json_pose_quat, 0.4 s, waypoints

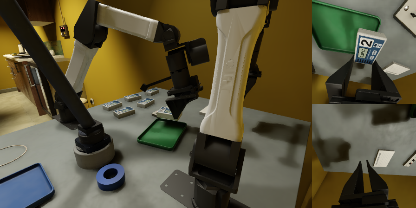R 399 -254 907, 18 8 -98, -30 95 3, 15. L 267 -93 858, 11 -25 -96, 97 26 4, 50. Camera -170 -369 1094, 71 60 -36, 64 -77 -4
{"right": {"position": [0.399, -0.254, 0.907], "rotation": [0.095, -0.151, 0.984, 0.028], "gripper": 0.015}, "left": {"position": [0.267, -0.093, 0.858], "rotation": [0.120, 0.606, 0.783, -0.067], "gripper": 0.050}}

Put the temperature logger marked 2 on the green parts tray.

{"right": {"rotation": [0.095, -0.150, 0.984, 0.028]}, "left": {"position": [0.214, -0.106, 0.858], "rotation": [0.123, 0.609, 0.780, -0.080], "gripper": 0.040}}
